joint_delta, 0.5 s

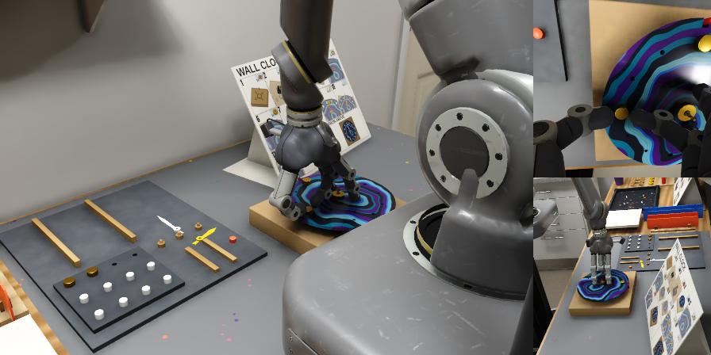R joints 5 32 -16 125 3 25 53, 469 -165 74, 1 -9 -100, 7 -99 9, 18, tips 0 -22 158, 30 96 175, 0 19 160, -30 96 175. Torso joints 797. Base. Camera -107 379 529, 71 -55 -44, -62 -79 -1

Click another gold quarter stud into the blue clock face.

R463477511501478523487501t500500500i500516491m500500500r500516491 B500500500
